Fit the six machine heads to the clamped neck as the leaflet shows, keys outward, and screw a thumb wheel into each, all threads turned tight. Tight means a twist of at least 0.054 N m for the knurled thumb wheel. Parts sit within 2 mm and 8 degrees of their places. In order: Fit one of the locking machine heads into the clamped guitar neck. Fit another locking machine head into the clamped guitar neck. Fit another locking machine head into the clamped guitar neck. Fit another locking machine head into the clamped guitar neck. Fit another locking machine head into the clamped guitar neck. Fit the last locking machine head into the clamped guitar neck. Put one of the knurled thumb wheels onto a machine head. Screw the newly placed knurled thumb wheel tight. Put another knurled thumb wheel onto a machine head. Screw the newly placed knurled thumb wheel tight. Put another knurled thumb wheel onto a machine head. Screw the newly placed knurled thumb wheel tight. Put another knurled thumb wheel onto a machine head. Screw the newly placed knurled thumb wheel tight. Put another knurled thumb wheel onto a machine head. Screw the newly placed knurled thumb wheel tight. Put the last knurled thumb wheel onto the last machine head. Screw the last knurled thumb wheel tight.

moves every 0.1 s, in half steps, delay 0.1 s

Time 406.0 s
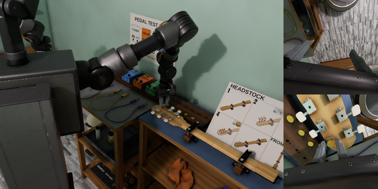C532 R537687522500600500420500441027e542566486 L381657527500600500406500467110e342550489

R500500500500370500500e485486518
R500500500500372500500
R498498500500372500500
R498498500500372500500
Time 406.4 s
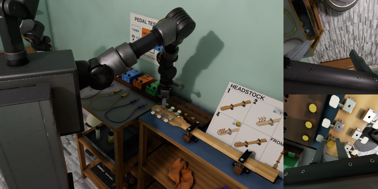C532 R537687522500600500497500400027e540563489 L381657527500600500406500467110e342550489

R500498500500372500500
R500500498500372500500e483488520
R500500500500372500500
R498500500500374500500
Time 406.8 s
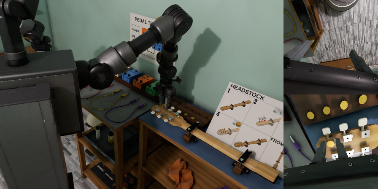C532 R537687522500600500576500435027e537561492 L381657527500600500406500467110e342550489

R500498500500370500500
R500498498500370500500e481488519
R500498498500370500500
R500500500500372500500
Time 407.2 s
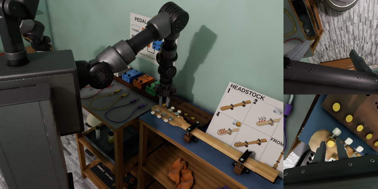C532 R537686522500600500598500519027e534559496 L381657527500600500406500467110e342550489

R500500500500370500500e483492520
R500500500500374500500
R500498500500372500495
R498498500500372502500e481494519
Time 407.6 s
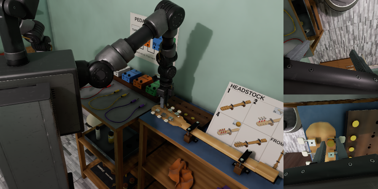C532 R537686522501600500547500588027e530557500 L381657527500600500406500467110e342550489

R500498500500378502500
R500500500500420500495
hold
R500500500500494500495
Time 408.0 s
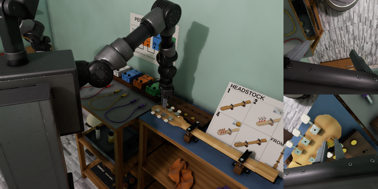C532 R537686522500600500480500598019e527556504 L380657527500600500406500467110e342550489

hold
hold
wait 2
R500500500500550500500
R498502500500600500500e512504488
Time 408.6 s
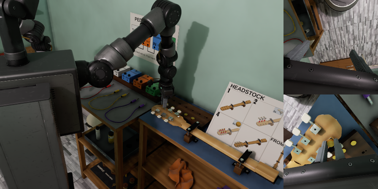C532 R537686522500600500480500598018e527556504 L380657527500600500406500467110e342550489

R498502500500626500500
R498502500500628500500
R498502500500628500500
R498502500500630500500e519508481
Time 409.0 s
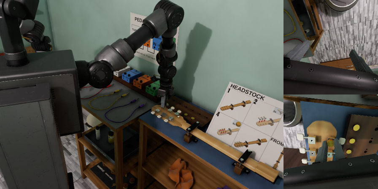C532 R537686522500600500553500585018e530557501 L380657527500600500406500467110e342550489

R498502500502628500500
R498502500502628500500
R498502500500628500500
R500502500500630500500e516512484
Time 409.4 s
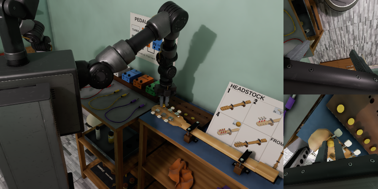C532 R537686522500600500599499511018e534559496 L380657527500600500406500467110e342550489

R500502500500628500500
R498502500500630500500
R498502500500628500500e514512484
R498502500502630500500
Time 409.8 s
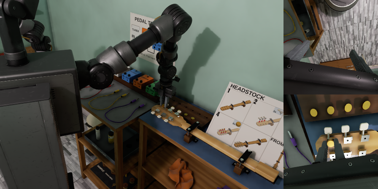C532 R537686522500600500571500429018e537561492 L380657527500600500406500467110e342550489

R498502500502630500500
R498502500500628500500
R500502500500628502500e512512490
R500502500500626500500
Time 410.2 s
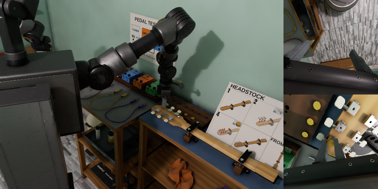C532 R537686522501600500488500401018e540563489 L380657527500600500406500467110e342550489

R498502500500626500500
R498502500500628500500
R498502500502630500500
R498502500500628500500
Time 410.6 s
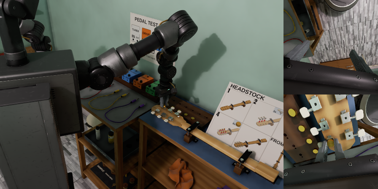C532 R537686522500600500415500447018e542566486 L380657527500600500406500467110e342550489

R498502500500628500500e509512491
R500502500500620502500
R500502500502578500500
R498502500500532500500
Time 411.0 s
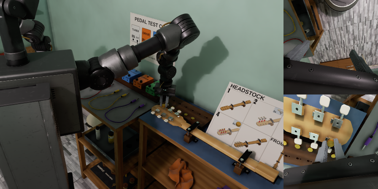C532 R537686522500600500405500532018e544568484 L381657527500600500406500467110e342550489

R498502500500506500500
hold
hold
R498502500500500500510
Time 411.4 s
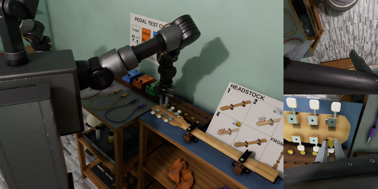C532 R537686522500600500411500545018e545569483 L381657527500600500406500467110e342550489

R498502500500500500509
hold
R500502500
R500500500500474500500
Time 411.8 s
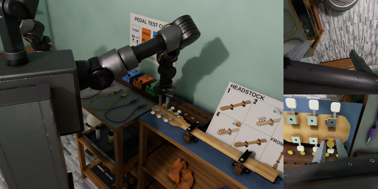C532 R537687522500600500411500545027e545569483 L381657527500600500406500467110e342550489

R500498498500430500500
R500498500500396500500
R500498500500384500500
R500500500500382500500e488486514
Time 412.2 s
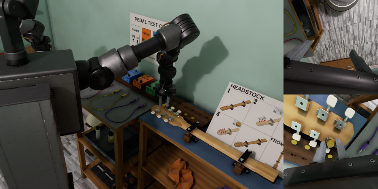C532 R537687522500600500400500496027e544568484 L380657527500600500406500467110e342550489

R500500500500382500500
R500500498500382500500
R498498500500382500500
R500498498500384500500
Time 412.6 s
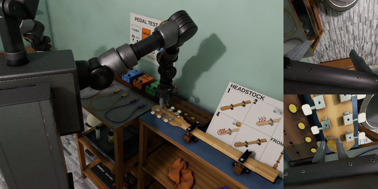C532 R537687522500600500435500424027e542565487 L380657527500600500406500467110e342550489

R500498500500382500500e486486516
R500500500500384500500
R498500500500382500500
R498498500500382500500
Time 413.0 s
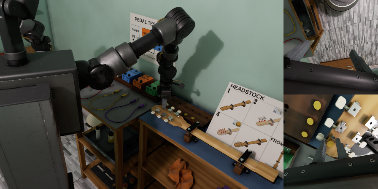C532 R537687522500600500511500401027e539563490 L381657527500600500406500467110e342550489

R500498500500380500500
R500498500500384500500e483488518
R500500500500384500500
R500500500500382500500
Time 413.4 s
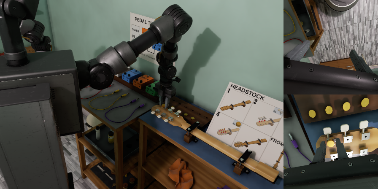C532 R537687522500600500581500441027e537561493 L381657527500600500406500467110e342550489

R500500500500382500500
R500498498500382500500e483490518
R500498498500382500500
R500498500500382500495
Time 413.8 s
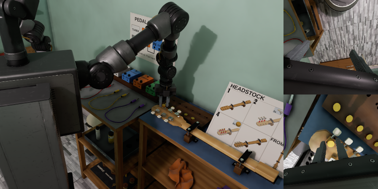C532 R537686522500600500598500519027e534559496 L381657527500600500406500467110e342550489

R498500500500382502500e483492520
R498500500500408502495
R500500500500450500500
R500500500500484500495
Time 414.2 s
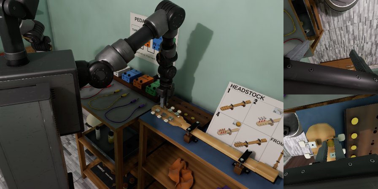C532 R537686522500600500562500579019e530558500 L380657527500600500406500467110e342550489

hold
hold
hold
hold
R500500500500550500500
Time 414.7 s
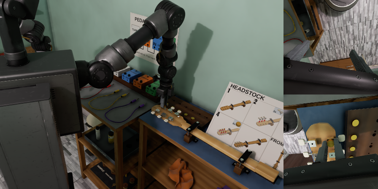C532 R537686522500600500560500580018e530558500 L380657527500600500406500467110e342550489

R500500500500600500500
R500500500500626500500
R500500500500626498500e514506484
R498500500500628498500
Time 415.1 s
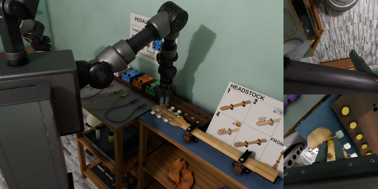C532 R537686522500600500596500527018e533559497 L381657527500600500406500467110e342550489

R498500500500626500500
R498500500502626500500
R498500500502628500500e514508484
R498500500500628500500
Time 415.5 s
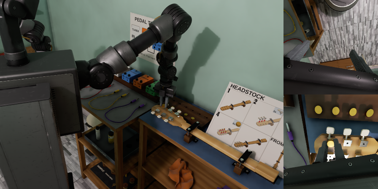C532 R537687522500600500582500443018e536561493 L381657527500600500406500467110e342550489

R498500500500626500500
R498500500500626500500
R498500500500626500500
R498500500500628502500e510508487
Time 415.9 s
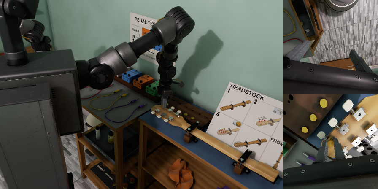C532 R537687522501600500508500400018e539563490 L381657527500600500406500467110e342550489

R498500500502626502500
R498500500500626500500
R498500500500628500500
R498500500500626500500
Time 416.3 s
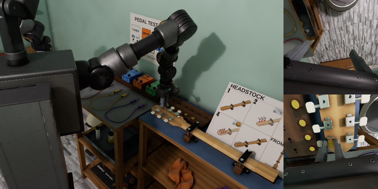C532 R537687522501600500427500431018e541565487 L381657527500600500406500467110e342550489

R498500500502626500500
R498500500500628500500
R498500500500620502500e507508491
R498500500500578502500
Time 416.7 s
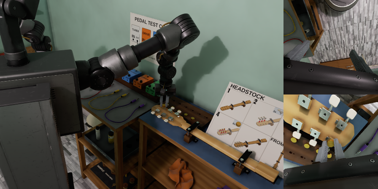C532 R537687522501600500401501512019e544568484 L381657527500600500406500467110e342550489

R498500500500534500500
hold
hold
R498500500502500500513
hold
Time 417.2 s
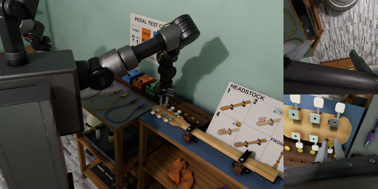C532 R537687522501600500406501535018e544568484 L381657527500600500406500467110e342550489

hold
hold
R500498500500498500500
R500492500500486500500
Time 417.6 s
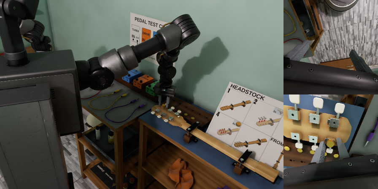C532 R537687522500600501406500535031e544568484 L380657527500600500406500467110e342550489

R502484498500470500500
R509474495498442500500
R521470493498418500500
R540478488500400500500
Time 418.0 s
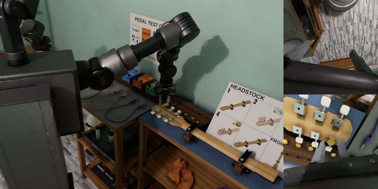C532 R537684522500600500401500515031e543565483 L381657527500600500406500467110e342550489

R559490482500392500500
R574498478500390500500
R581502473500390500500e491486505
R583502474500390500500
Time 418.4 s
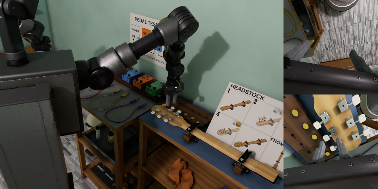C532 R548681519500600500417500445031e541560482 L380657527500600500406500467110e342550489

R583502474500388500500
R578508475500390500500
R576516475500390498500
R568528480500400498500
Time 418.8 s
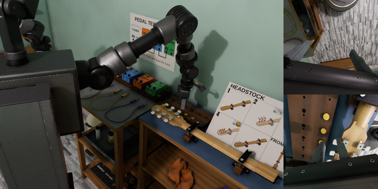C532 R565682513500600500479500402031e541560484 L380657527500600500406500467110e342550489

R555538484500412500500
R536544487500438500500
R521540493502462500500
R508530497502484498500
